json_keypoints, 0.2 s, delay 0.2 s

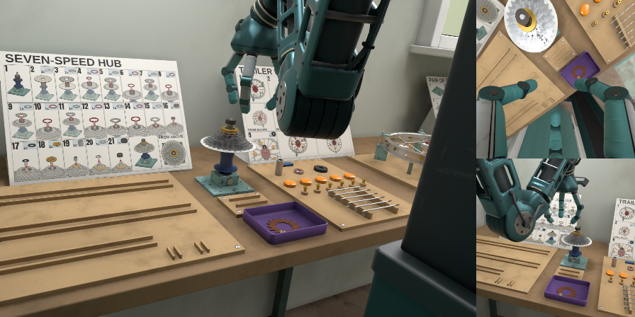R 430 -120 228, 0 0 -100, -96 -27 0, 68, tips 0 -42 150, 37 21 150, -37 21 150. Base. Camera -198 317 367, 79 -53 -32, -52 -84 11
{"arm": {"points": [430.0, -119.6, 348.2, 472.9, -107.7, 228.3, 387.9, -131.7, 228.1], "thumb": [0.0, -42.3, 150.0], "index": [37.0, 21.4, 150.3], "middle": [-36.7, 21.2, 150.4]}, "base": [0.0, 0.0, 0.000]}

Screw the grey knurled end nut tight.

{"done": true}
